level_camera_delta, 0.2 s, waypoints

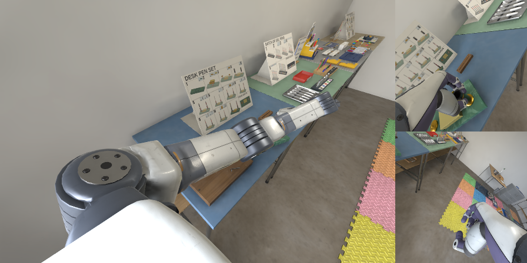R 514 341 -51, -1 100 0, 77 0 64, 11, tips 18 28 107, 18 66 108, 6 43 74, -10 40 66, -21 39 59. L 401 501 559, 0 100 0, 29 0 -96, 12, tips 16 -35 123, 23 -60 125, 6 -64 125, -10 -40 63, -21 -39 57. Head 51 43. Camera 1352, 0 69 73, 100 0 0

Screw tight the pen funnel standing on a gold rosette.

R499499500500500500501t500500500i500500500m500500500r500500500l501500500 L499499498499501500488t503474488i498513495m499517493r500500498l501500498
